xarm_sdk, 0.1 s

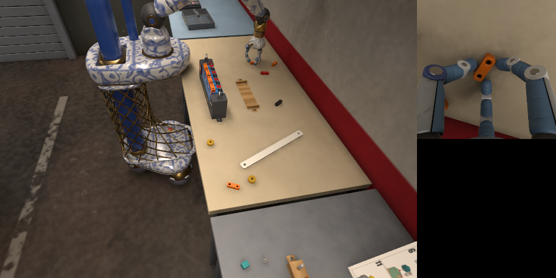R 602 16 867, 0 0 -100, -6 100 0, 33, tips 0 -25 147, 21 12 147, -22 12 147. Base. Camera 72 -1174 1607, 15 64 -75, 98 -19 3
arm.set_servo_cartesian([602.1, 15.5, 867.0, 179.9, 0.1, -176.3])
arm.set_gripper_position(200)
arm.move_thumb(0.0, -24.6, 146.8)
arm.move_index(21.4, 12.2, 146.7)
arm.move_middle(-21.6, 12.4, 146.8)
base.move(0.0, 0.0, 0.0)

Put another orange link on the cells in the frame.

arm.set_servo_cartesian([601.3, 15.5, 864.3, 180.0, 0.1, -176.4])
arm.set_gripper_position(144)
arm.move_thumb(0.0, -19.7, 146.8)
arm.move_index(16.9, 9.8, 146.7)
arm.move_middle(-16.7, 9.4, 146.8)
